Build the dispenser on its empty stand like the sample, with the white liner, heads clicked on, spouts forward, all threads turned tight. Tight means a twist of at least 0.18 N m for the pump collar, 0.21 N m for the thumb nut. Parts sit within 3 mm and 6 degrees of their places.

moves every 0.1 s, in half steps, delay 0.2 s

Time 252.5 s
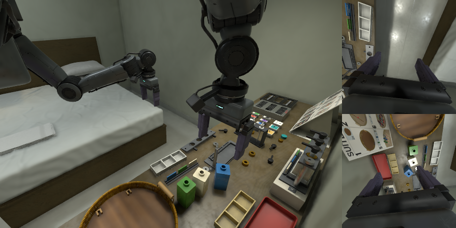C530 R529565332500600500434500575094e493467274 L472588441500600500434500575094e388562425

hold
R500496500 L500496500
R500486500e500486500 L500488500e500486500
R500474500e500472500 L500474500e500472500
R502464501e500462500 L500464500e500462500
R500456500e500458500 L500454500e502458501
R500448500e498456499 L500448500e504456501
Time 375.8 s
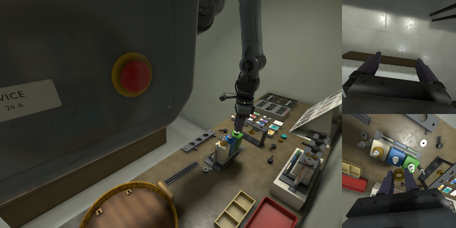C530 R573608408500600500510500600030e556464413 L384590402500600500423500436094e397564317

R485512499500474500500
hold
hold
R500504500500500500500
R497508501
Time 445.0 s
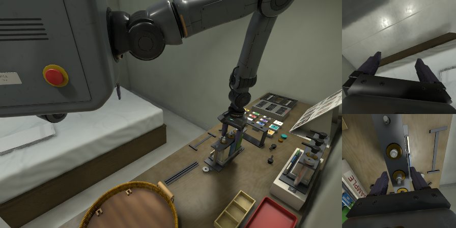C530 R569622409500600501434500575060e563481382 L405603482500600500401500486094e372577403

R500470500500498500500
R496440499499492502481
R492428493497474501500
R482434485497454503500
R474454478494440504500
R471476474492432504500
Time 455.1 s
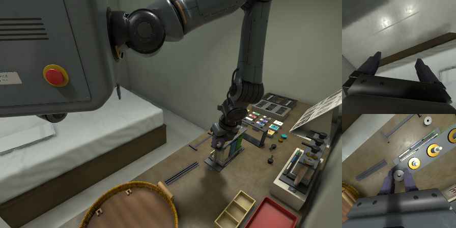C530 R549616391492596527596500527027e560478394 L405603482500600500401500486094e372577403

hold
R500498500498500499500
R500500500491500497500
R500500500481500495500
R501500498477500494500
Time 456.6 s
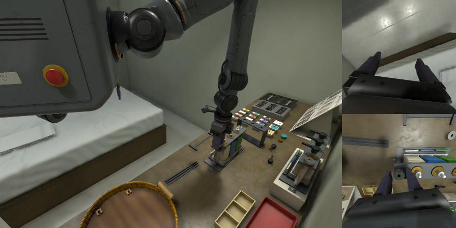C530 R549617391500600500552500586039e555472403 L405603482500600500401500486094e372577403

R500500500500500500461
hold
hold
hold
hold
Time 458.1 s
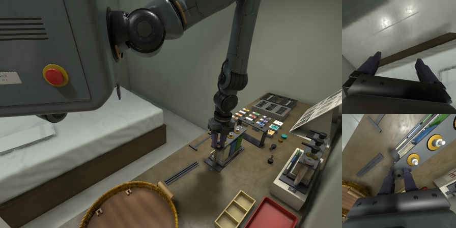C530 R549617391500600500600500496027e556472398 L405603482500600500401500486094e372577403

R502500501500602500500
R502500501500600500500
R502500501500600500500
R502500501500602500500
R502500501500602500500
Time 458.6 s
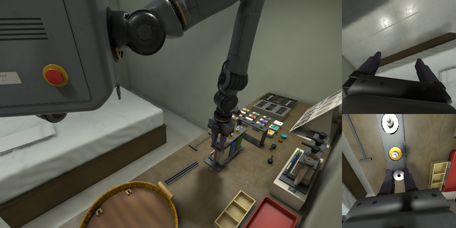C530 R549617391500600500553500415027e558472394 L405603482500600500401500486094e372577403

R502500501500600500500
R502500501500600500500
R502500501500600500500
R502500501500602500500
R502500501500602500500
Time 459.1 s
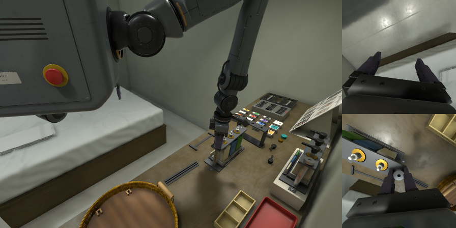C530 R549617391500600500460500409027e559472389 L405603482500600500401500486094e372577403

R502500501500600500500
R500500500500600500500e500502494
R500500500500602500500
R500500500500602500500
R500500500500600500500
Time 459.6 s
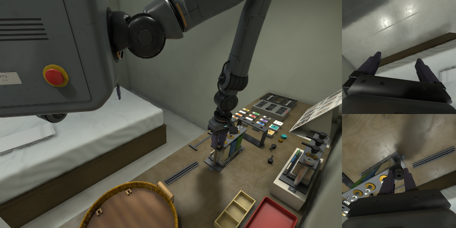C530 R549617391500600500400500492027e559472386 L405603482500600500401500486094e372577403

R500500500500594500500
R500500500500558500500
R500500500500520500500
hold
hold
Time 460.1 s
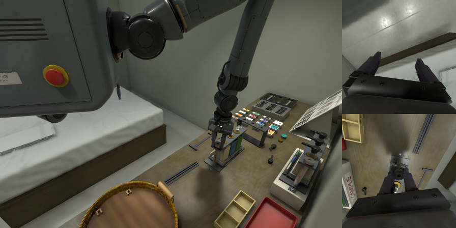C530 R549617391500600500411500546027e560472384 L405603482500600500401500486094e372577403

R500500500500498500512
hold
R500500500500500500500
hold
R500500500500494500500
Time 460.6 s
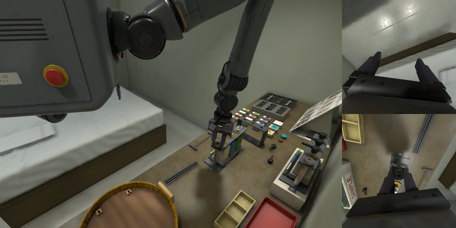C530 R549617391500600500411500545040e560472384 L405603482500600500401500486094e372577403

R500500500500456500500
R500500500500418500500
R500500500500402500500
R500500500500398500500
R500500500500398500500
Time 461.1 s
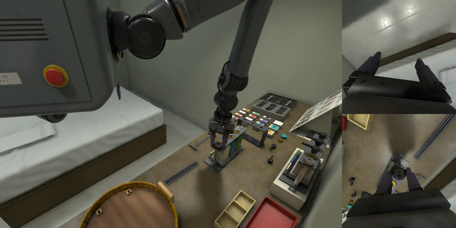C530 R549617391500600500400500495039e559472386 L405603482500600500401500486094e372577403

R500500500500398500500
R500500500501398498500
R500500500501398498500
R500500500500398500500
R500500500500400500500
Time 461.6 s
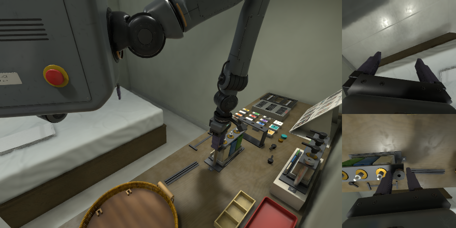C530 R549617391500600500458500409039e559472389 L405603482500600500401500486094e372577403

R500500500500400500500
R500500500500398500500
R500500500500398500500
R500500500500398500500
R500500500500398500500
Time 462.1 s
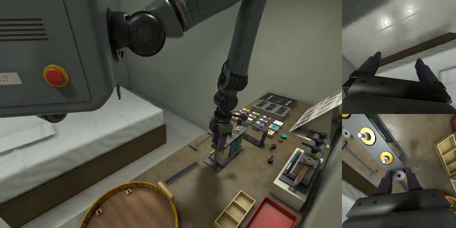C530 R549617391500600500543500410039e558472393 L405603482500600500401500486094e372577403

R500500500500398500500
R500500500500398500500
R500500500500398500500
R500500500500400500500e494502521
R500500500500406500500
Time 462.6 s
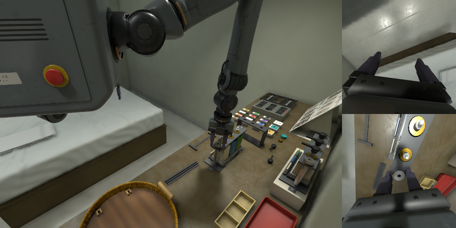C530 R549617391500600500599500486039e557472397 L405603482500600500401500486094e372577403

R500500500500442500500
R500500500502480501500
hold
R501500498500500500461
hold
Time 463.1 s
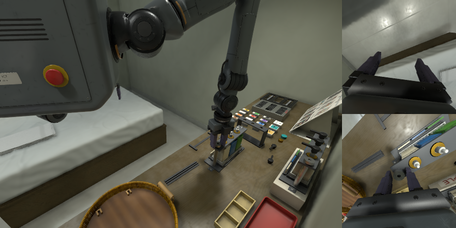C530 R549617391500600501595500531039e556472400 L405603482500600500401500486094e372577403

R500500500
hold
hold
hold
R500500500500508500500
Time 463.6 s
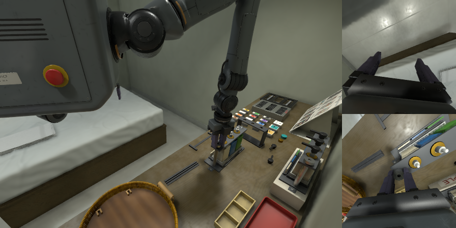C530 R549617391500600500595500531028e556472400 L405603482500600500401500486094e372577403

R500500500500544500500
R500500500500582500500
R500500500500598500500
R500500500500600500500
R500500500500600500500
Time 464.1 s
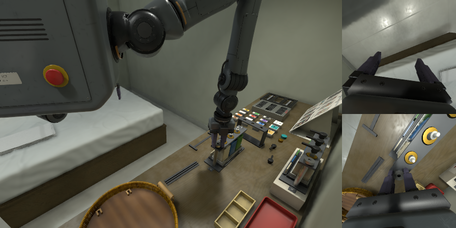C530 R549617391500600500595500470027e557472397 L405603482500600500401500486094e372577403

R500500500500600500500
R500500500500600500500
R500500500500600500500
R502500501500600500500
R502500501500602500500
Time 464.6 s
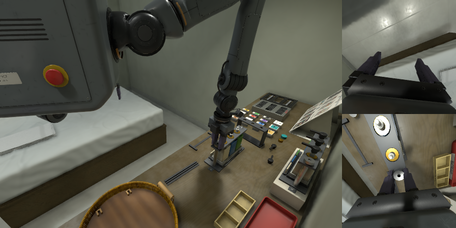C530 R549617391500600500530500405027e558472393 L405603482500600500401500486094e372577403

R502500501500600500500
R500500500500600500500
R500500500500600500500
R500500500502600501500
R500500500500600500500
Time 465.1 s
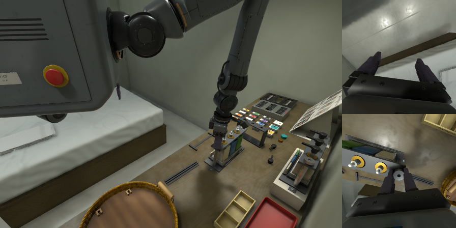C530 R549617391500600500446500416027e559472389 L405603482500600500401500486094e372577403

R500500500500600500500
R500500500500602500500
R500500500500602500500
R500500500500600500500
R500500500500600500500e502500494
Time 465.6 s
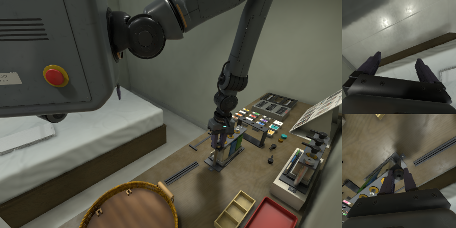C530 R549617391500600500400500497027e559472385 L405603482500600500401500486094e372577403

R500500500500600500500
R500500500500594500500
R500500500500558500500
hold
hold
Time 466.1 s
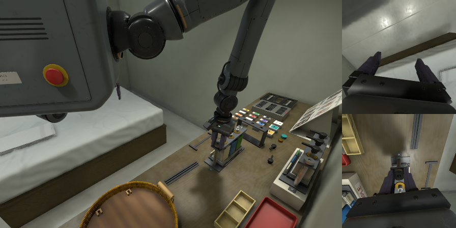C530 R549617391500600500431500572027e560473383 L405603482500600500401500486094e372577403

hold
R500500500500500500512
hold
hold
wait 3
R500500500500476500500
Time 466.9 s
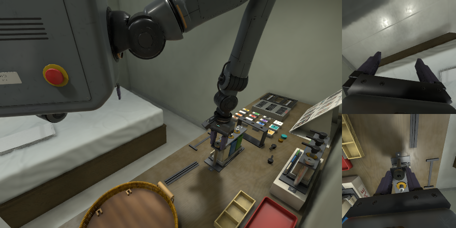C530 R549617391500600500431500572039e560473382 L405603482500600500401500486094e372577403

R500500500500436500500
R500500500500408500500
R500500500500400500500
R500500500500398500500
R500500500500398500500
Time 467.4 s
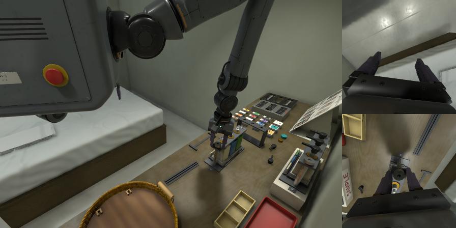C530 R549617391500600500402500518039e560473385 L405603482500600500401500486094e372577403

R500500500500398500500
R500500500500398500500
R500500500500398500500
R500500500500398500500
R500498500500398500500
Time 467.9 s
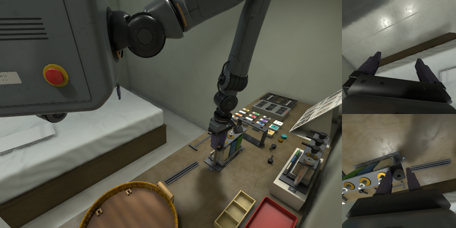C530 R549617391500600500430500428039e559472389 L405603482500600500401500486094e372577403

R500498500500400500500
R500500500500400500500
R500502500502398501500
R500500500500398500500
R500500500500398500500
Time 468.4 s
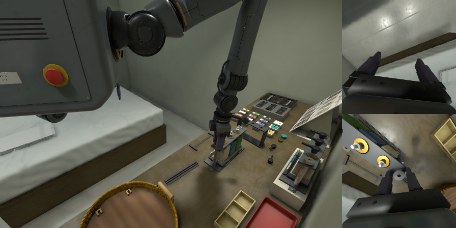C530 R549617391500600500530500405039e558472392 L405603482500600500401500486094e372577403

R500500500500398500500
R500500500500398500500
R500500500500398500500
R500500500500398500500
R500500500500422500500
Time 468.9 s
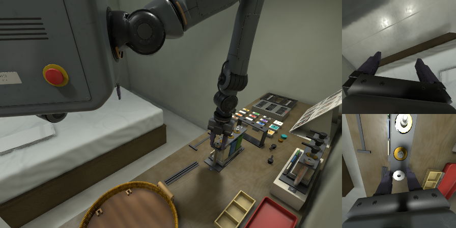C530 R549617391500600500593500463039e557472396 L405603482500600500401500486094e372577403

R500500500500464500500
hold
hold
R500500500500500500461
Re497500508
hold
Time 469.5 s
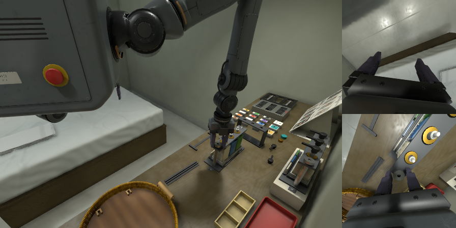C530 R549617391500600500600500498039e557472398 L405603482500600500401500486094e372577403

hold
hold
hold
R500500500500524500500
R500500500500566500500
